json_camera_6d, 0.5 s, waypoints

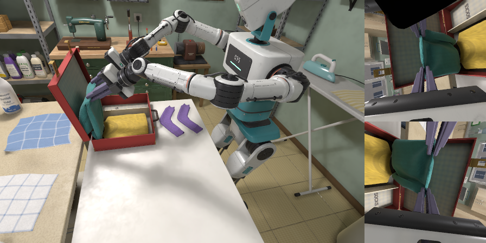R -389 -175 850, -83 52 18, -50 -58 -64, 6. L -359 -97 754, -87 34 36, 50 58 64, 7. Base. Camera 681, 7 -77 -63
{"right": {"position": [-0.389, -0.175, 0.850], "rotation": [0.232, 0.628, -0.743, -0.502, -0.577, -0.644], "gripper": 0.006}, "left": {"position": [-0.359, -0.097, 0.754], "rotation": [-0.008, -0.740, 0.672, 0.497, 0.580, 0.645], "gripper": 0.007}, "base": [0.000, 0.000, 0.000]}

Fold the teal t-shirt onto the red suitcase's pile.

{"right": {"position": [-0.351, -0.163, 0.871], "rotation": [0.232, 0.625, -0.745, -0.546, -0.550, -0.632], "gripper": 0.007}, "left": {"position": [-0.322, -0.085, 0.775], "rotation": [-0.016, -0.748, 0.663, 0.546, 0.549, 0.633], "gripper": 0.008}, "base": [0.000, 0.000, 0.000]}
